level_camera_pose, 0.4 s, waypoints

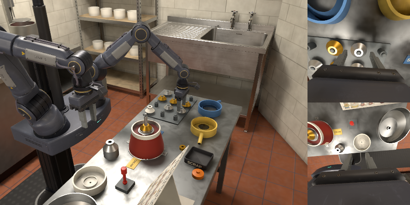R -239 523 782, 0 100 0, -46 0 -89, 40. L 159 782 1318, 0 100 0, -46 0 -89, 70. Base. Camera 839, 0 50 87, 100 1 0
R440631445500600500454500411040 L540695580500600500454500411070 B500500500

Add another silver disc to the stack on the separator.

L540702580500600499455499411070
